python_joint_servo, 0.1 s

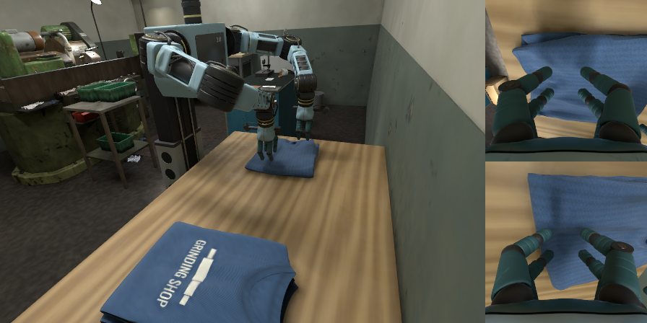R joints 77 25 -112 113 67 -60 1, 325 -1 75, -1 18 -98, -6 98 18, 38, tips 19 -27 131, 19 27 131, -19 27 131, -19 -27 131. L joints 80 40 -104 104 -105 79 -18, 428 165 104, -2 13 -99, 7 -99 -13, 38, tips 19 27 131, 19 -27 131, -19 -27 131, -19 27 131. Torso joints 783. Base. Camera 633 -865 536, -39 79 -47, 91 41 -6
right.servo_j([1.346, 0.432, -1.947, 1.979, 1.164, -1.051, 0.024])
right.gripper.move(0.038)
right.move_thumb(0.019, -0.027, 0.131)
right.move_index(0.019, 0.027, 0.131)
right.move_middle(-0.019, 0.027, 0.131)
right.move_ring(-0.019, -0.027, 0.131)
left.servo_j([1.393, 0.692, -1.821, 1.815, -1.839, 1.386, -0.312])
left.gripper.move(0.038)
left.move_thumb(0.019, 0.027, 0.131)
left.move_index(0.019, -0.027, 0.131)
left.move_middle(-0.019, -0.027, 0.131)
left.move_ring(-0.019, 0.027, 0.131)
torso.move(0.783)
base.move(0.000, 0.000, 0.000)

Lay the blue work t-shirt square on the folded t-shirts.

right.servo_j([1.360, 0.475, -1.977, 2.095, 1.121, -1.109, 0.104])
right.gripper.move(0.039)
right.move_thumb(0.019, -0.028, 0.131)
right.move_index(0.019, 0.026, 0.131)
right.move_middle(-0.019, 0.026, 0.131)
right.move_ring(-0.019, -0.028, 0.131)
left.servo_j([1.368, 0.515, -1.787, 1.670, -1.820, 1.385, -0.283])
